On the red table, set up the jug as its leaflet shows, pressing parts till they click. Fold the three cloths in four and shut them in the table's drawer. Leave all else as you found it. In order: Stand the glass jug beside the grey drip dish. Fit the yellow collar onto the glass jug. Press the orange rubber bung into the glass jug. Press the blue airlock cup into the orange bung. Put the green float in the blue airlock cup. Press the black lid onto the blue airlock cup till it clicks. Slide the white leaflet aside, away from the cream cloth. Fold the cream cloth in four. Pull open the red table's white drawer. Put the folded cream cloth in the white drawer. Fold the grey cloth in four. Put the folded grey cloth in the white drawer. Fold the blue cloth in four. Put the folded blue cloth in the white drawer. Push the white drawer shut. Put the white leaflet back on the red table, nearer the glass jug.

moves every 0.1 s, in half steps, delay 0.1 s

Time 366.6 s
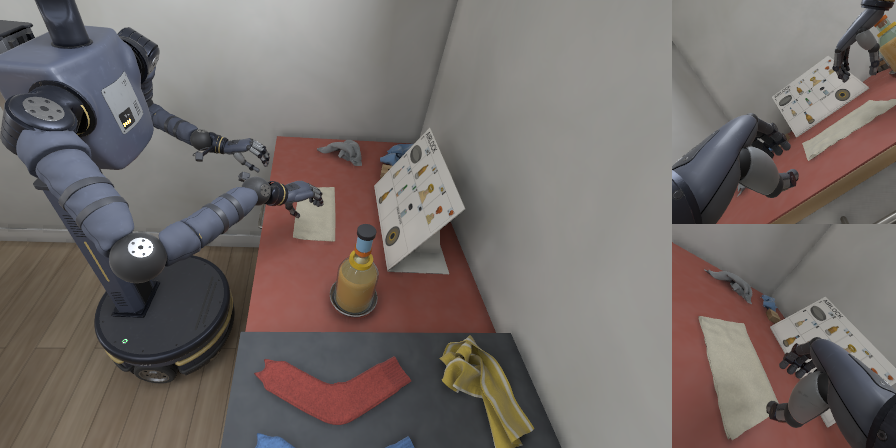C543 R490675454530594519564466569050t515514624i521579625m504579625r488579622l472581609e417631359 L445682513570570490430571506029t515475624i521431625m504431626r488430622l473428610e328658564

R510504528491478508500 L465530479500502494500e449502442
R510506530490476505500 L467534479500502494500e462500455
R510508528490476505500 L469536478500500494500
R510508528491478508500 L475536478500500494500
R510510528491478508500e531474541 L479536479500502492500
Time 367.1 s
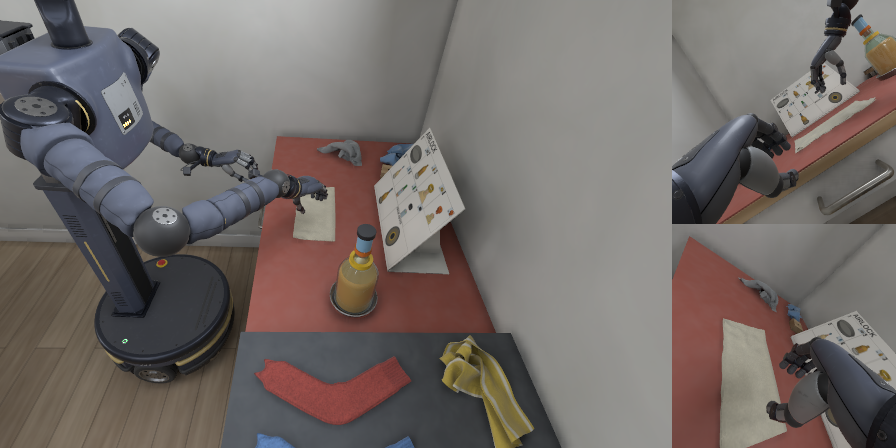C543 R493677461520597516549476584050t515514624i521579625m504579625r488579622l472581609e428620367 L436691507574566490434575506029t515475624i521431625m504431626r488430622l473428610e317658552

R510512528492478506500 L485536481500502492500
R509510526492478506500 L487536481500500494500
R507510525492478506500 L493536481500500494500
R507510525492478506500 L498536480500502494500
R507512525490478505500 L505536483500502494500
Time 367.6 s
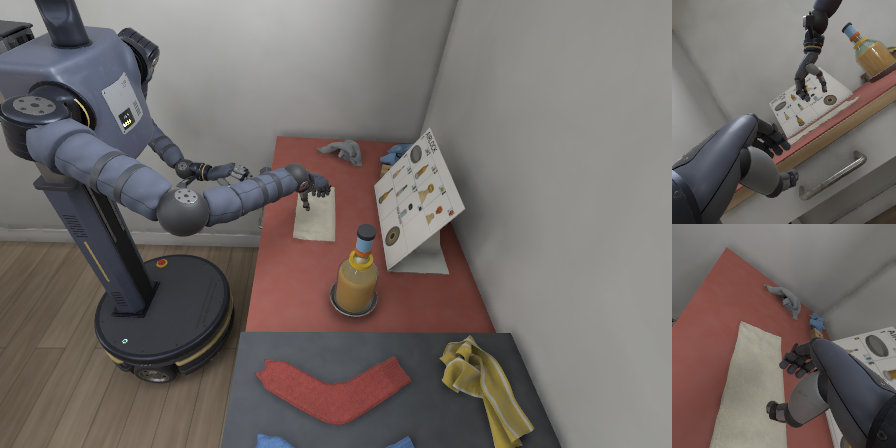C543 R495680468511599511531486594050t515514624i521579625m504579625r488579622l472581609e434618379 L433700501579561489440579507029t515475624i521431625m504431626r488430622l473428610e323660556

R507512525492480506500 L509534486499500496500
R508512523492482506500 L511532485499500496500
R506512521493482504500 L511532485501500496500e521518479
R506510521493482504500 L512530487501500496500e521518479
R507510519493484504500 L514528488499500496500
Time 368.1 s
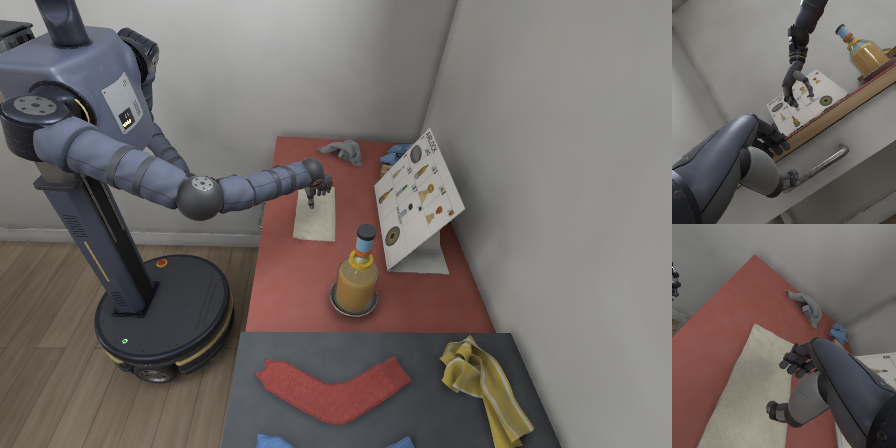C543 R497683474504600505514494599050t515514624i521579625m504579625r488579622l472581609e438621393 L436709497581557489444582507029t515475624i521431625m504431626r488430622l473428610e330665553

R507510519495486503500 L514526490499500496500
R505508518495486503500 L514524490499500496500
R504508516494488505500 L512520489501500496500
R505506512495490503500 L511518491
R502504507498494501500
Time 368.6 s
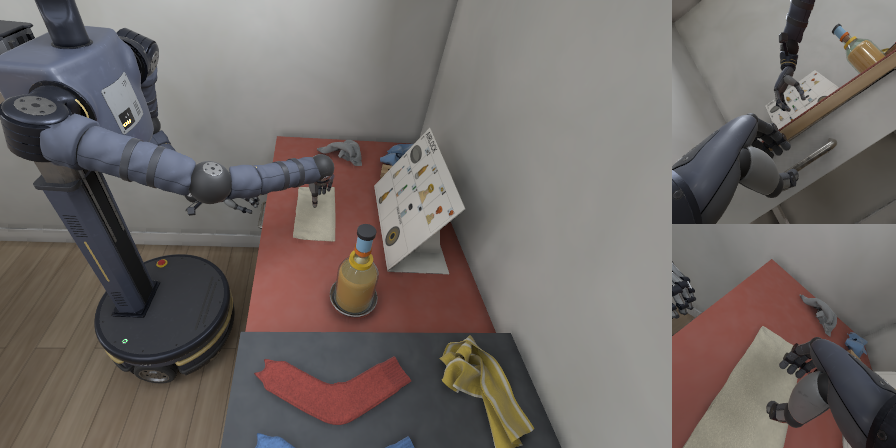C543 R498686479500600500501500600050t515514624i521579625m504579625r488579622l472581609e439621407 L440716494584553489447585507029t515475624i521431625m504431626r488430622l473428610e337669549

hold
hold
L500500500
L502502501
L509506499
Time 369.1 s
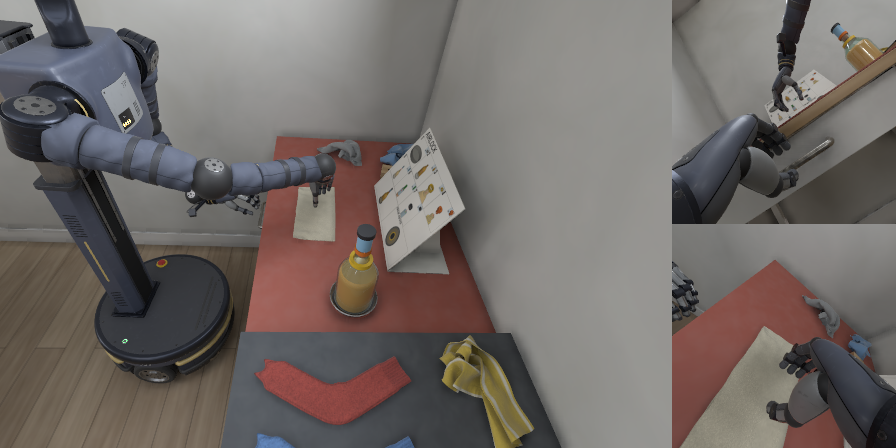C543 R498686479500600500499500600050t515514624i521579625m504579625r488579622l472581609e439621410 L440717494584553489447585507029t515475624i521431625m504431626r488430622l473428610e338670548

L516510496
L518510497499502498500
L518512497
L520512498500500500500
L520512498
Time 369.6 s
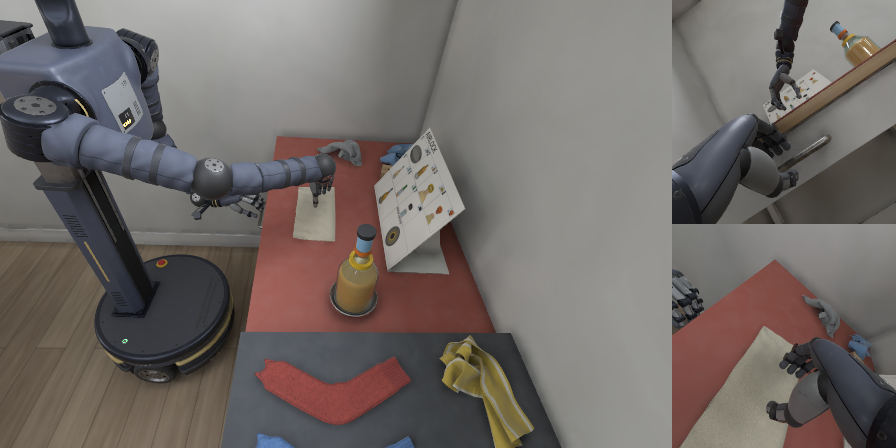C543 R498686479500600500499500600050t515514624i521579625m504579625r488579622l472581609e439621410 L444719493584552488448585507029t515475624i521431625m504431626r488430622l473428610e342671547

L520512498
L518510497
L511506497
L502502499
hold
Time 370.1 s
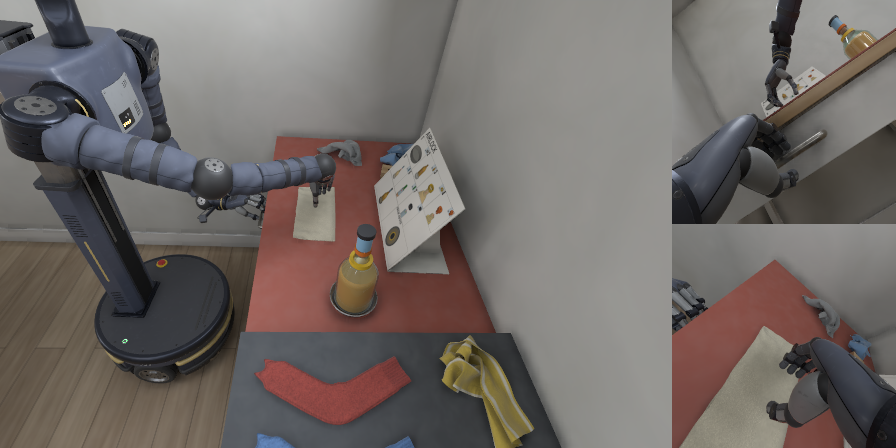C543 R498686479500600500499500600050t515514624i521579625m504579625r488579622l472581609e439621410 L449722493584553488448585507029t515475624i521431625m504431626r488430622l473428610e347673545

hold
Lt500496500i500505500m500506500r500505500l500505500
hold
Lt500496500i500505500m500506500r500505500l500505500
Lt500496500i500505500m500506500r500505500l500506500
Lt500496500i500505500m500506500r500505500l500506500
